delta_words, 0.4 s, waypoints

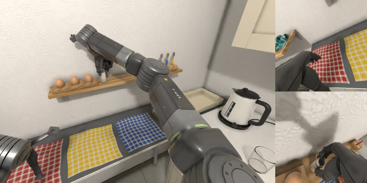R -193 249 648, -13 99 6, 41 0 91, 25, tips 15 25 124, 24 65 126, 6 65 126, -10 40 59, -21 40 54. L -381 467 262, 0 100 0, 75 0 -66, 96, tips 15 12 123, 21 -106 124, 4 -106 125, -13 -107 122, -28 -104 102. Base. Head -49 30. Camera 602, 0 50 87, 100 0 0

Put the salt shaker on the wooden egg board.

R right 17 up 21 near 9 cw 1 close 14t501513497i499493498m500493498r500501498l500501498 L right 1 tipaway 0
